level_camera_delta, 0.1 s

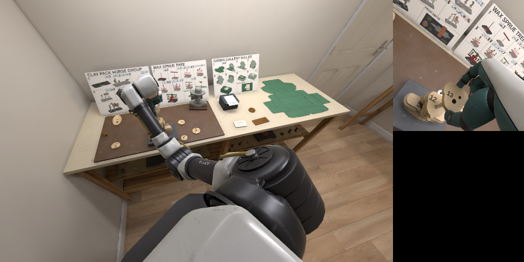R -220 454 525, 0 100 0, -26 0 96, 28, tips 15 17 124, 15 75 125, 6 45 63, -10 42 56, -22 42 51. Base. Head -45 50. Camera 694, 0 77 64, 100 0 0

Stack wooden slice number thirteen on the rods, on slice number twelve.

R500506500499500504485t500511498i501490498m500499500r500500500l501499501 B500500500 E500500
